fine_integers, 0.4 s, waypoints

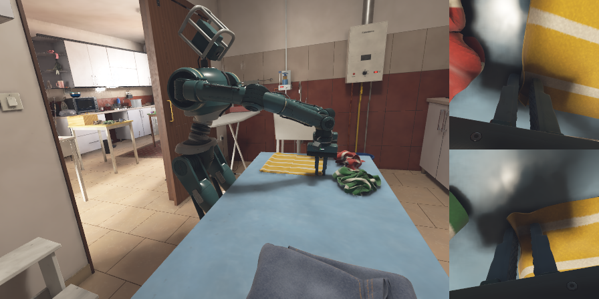R 585 -105 813, -4 0 -100, -100 0 4, 16. L 596 135 813, -3 1 -100, -100 0 3, 13. Base. Camera 592 -1061 1172, -40 88 -25, 91 40 -8
58461,-10480,81302,22038,-22020,-376,1605,59597,13510,81328,22174,-22118,-427,1330,0,0,0

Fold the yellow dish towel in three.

57770,-10543,81043,22059,-22029,-409,0,58857,13544,81013,22164,-22124,-438,0,7,0,0
